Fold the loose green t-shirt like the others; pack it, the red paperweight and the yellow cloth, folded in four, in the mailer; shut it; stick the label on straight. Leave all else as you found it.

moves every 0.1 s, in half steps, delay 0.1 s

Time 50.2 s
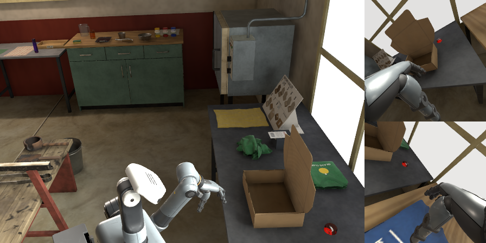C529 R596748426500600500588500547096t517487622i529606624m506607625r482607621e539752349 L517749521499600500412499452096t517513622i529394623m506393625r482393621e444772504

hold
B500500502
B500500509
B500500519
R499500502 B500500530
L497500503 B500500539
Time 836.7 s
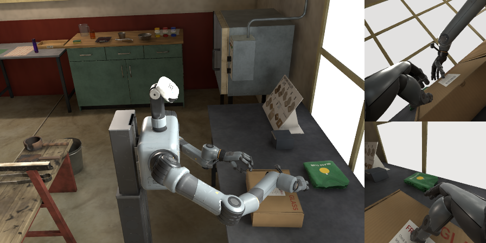C529 R621777578489583555597496525096t519492622i529604624m506607625r482607621e533726488 L570768603567571475434571524022t517473624i525434625m506434624r486434621e462757685

hold
hold
R497512503502502496500t495501500
R495508502500504496500
R487504501500506489500
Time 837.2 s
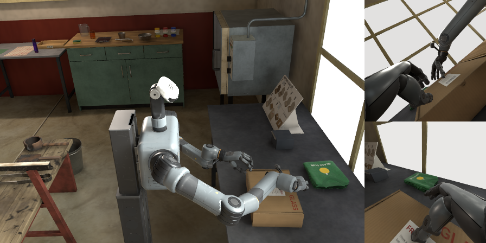C529 R620776578490583555597496525096t517492622i529604624m506607625r482607621e532726488 L570768603566571475434571524022t517473624i525434625m506434624r486434621e462757685

R479500497503510484500
R473500497504512482500
R476504496503510484500t498498500
R484512497500506489500t499498500
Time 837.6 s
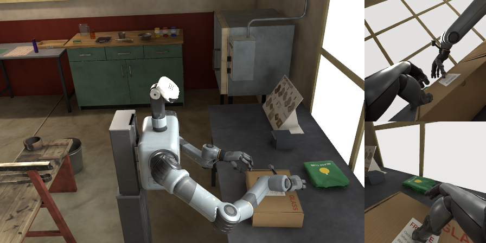C529 R616775578503582557597485518094t516496622i529604624m506607624r482607621e526734483 L570768603566571475434571524022t517473624i525434625m506434624r486434621e462757685

R494520499
R497522501t499496499
R499524502
hold
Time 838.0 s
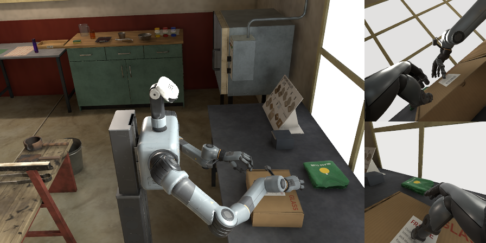C529 R616775578504582557597484517095t519495623i529604624m506607625r482607621e525735482 L570768603567570475434571524022t517473624i525434625m506434624r486434621e462757685

hold
hold
R499516502t495498499
R499510502500502496500
R490506502500504491500
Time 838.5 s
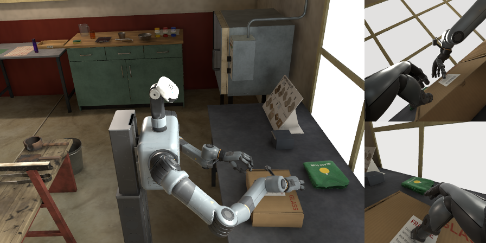C529 R616775578504582557597484517095t519494622i529604624m506607625r482607621e525735482 L570768603566571475434571524022t517473624i525434625m506434624r486434621e462757685

R481502498500508485500t495498500
R475502498499510482500e461548494
R475506498498508484500
R483514499500506489500
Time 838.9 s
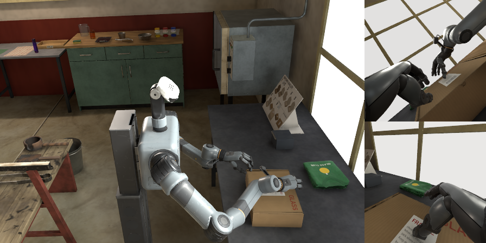C529 R612774577514582556596475512090t517499623i529604624m506607624r482607621e520740481 L570768603566571475434571524022t517473624i525434625m506434624r486434621e462757685

R494522499
Rt497493498
Rt497493498
R501522503498500499500
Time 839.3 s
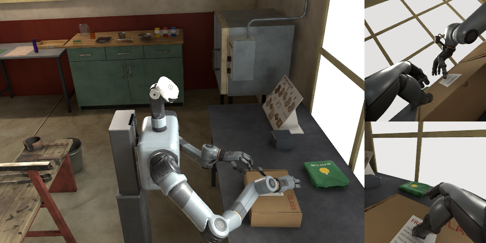C529 R611774577517581556596473510090t518500623i529604624m506607625r482607621e517744481 L570768603567571475434571524022t517473624i525434625m506434624r486434621e462757685

hold
hold
hold
R499516502
R497510503t496493499
